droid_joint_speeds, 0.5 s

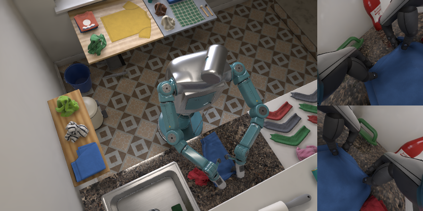R joints 72 8 -54 52 49 -59 15, 671 -55 929, -5 12 -99, 94 35 0, 6, tips 15 31 125, 21 51 126, 4 53 127. L joints 84 16 -87 67 50 -60 65, 648 59 928, -2 -13 -99, -100 -4 2, 8, tips 15 -29 125, 22 -50 125, 4 -55 126. Torso joints 319. Base. Camera 698 -519 2539, -37 14 -92, 29 96 3

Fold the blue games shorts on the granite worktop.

[0.00, 0.00, 0.00, 0.01, 0.00, -0.01, 0.01, 1.00, 0.015, 0.096, -0.059, -0.006, -0.056, -0.038, 0.002, -0.027, -0.020, 0.00, -0.01, 0.00, -0.01, 0.01, -0.01, -0.01, 1.00, 0.010, -0.073, -0.034, -0.008, 0.046, -0.026, 0.001, 0.024, -0.014, 0.000, 0.000, 0.000, 0.000]
